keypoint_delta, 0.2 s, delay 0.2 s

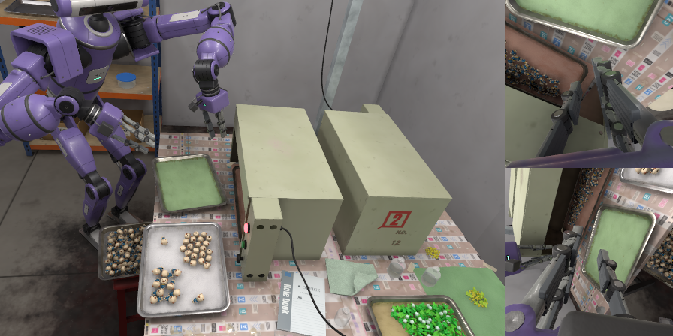R -253 700 967, 82 56 9, -52 82 -24, 30. L -24 749 1168, 26 96 3, -71 17 69, 23. Camera 941, 8 61 79, 99 -13 0

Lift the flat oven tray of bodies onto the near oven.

R572569483510476497517482504 L507534474506499492518492511
